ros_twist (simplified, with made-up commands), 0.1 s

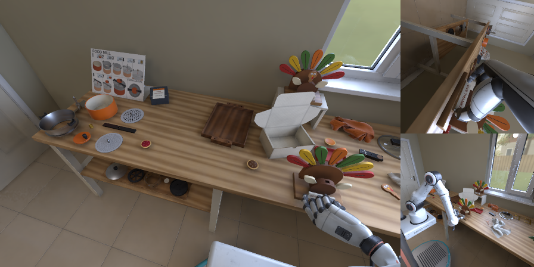R 461 -208 862, 92 -2 -40, 1 100 -3, 63, tips 21 8 176, 21 123 178, 9 62 105, -14 57 90, -31 55 83. Base. Camera 18 177 1600, 66 19 -72, 28 -96 0

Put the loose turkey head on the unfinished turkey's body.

twist: {linear: {x: -0.001, y: 0.001, z: 0.013}, angular: {x: 0.00, y: 0.00, z: 0.00}}
gripper: {position: 0.061}
thumb: {thumb_x: 0.000, thumb_y: 0.000, thumb_z: 0.000}
index: {index_x: 0.000, index_y: 0.000, index_z: 0.000}
middle: {middle_x: 0.000, middle_y: 0.000, middle_z: 0.000}
ring: {ring_x: -0.001, ring_y: 0.000, ring_z: 0.013}
little: {little_x: 0.000, little_y: 0.000, little_z: 0.000}
cmd_vel: {linear: {x: 0.000, y: 0.000}, angular: {z: 0.00}}
